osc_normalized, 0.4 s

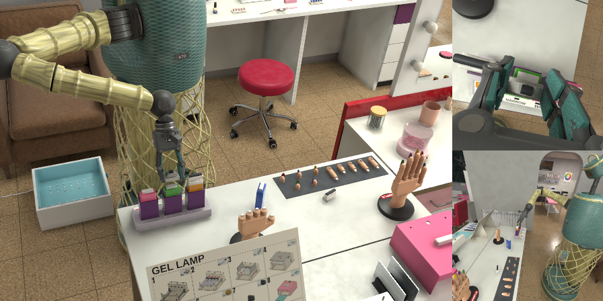R 670 -259 192, 45 -9 -89, -18 -98 0, 49. Camera 1765 -725 1258, -66 40 -63, 49 87 5

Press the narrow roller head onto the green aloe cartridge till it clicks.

[0.033, -0.009, -0.003, 0.000, 0.000, 0.000, 0.30]
